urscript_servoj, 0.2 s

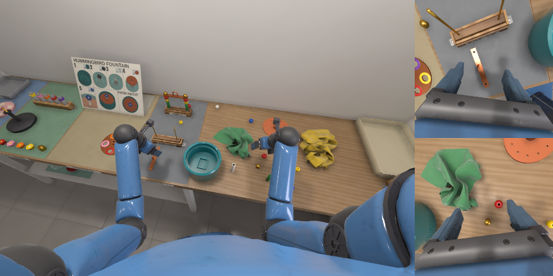R joints 18 2 114 8 -95 167, 505 -317 121, 39 3 -92, -3 -100 -4, 90. L joints 4 10 105 10 -98 133, 553 207 121, 31 -15 -94, -71 -70 -12, 79. Torso joints 776. Base. Camera 103 -8 830, 56 -6 -83, -11 -99 0
servoj([0.3093, 0.0411, 1.9922, 0.1461, -1.6510, 2.9112]) # right
rq_move(11) # right
servoj([0.0622, 0.1782, 1.8342, 0.1706, -1.7018, 2.3139]) # left
rq_move(42) # left
set_torso([0.776])
set_base([0.000, 0.000, 0.0000])

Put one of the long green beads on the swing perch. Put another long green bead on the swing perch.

servoj([0.4018, -0.0386, 2.0553, 0.2573, -1.6177, 2.7215]) # right
rq_move(119) # right
servoj([0.1592, 0.1209, 1.8750, 0.2474, -1.6213, 2.3125]) # left
rq_move(148) # left
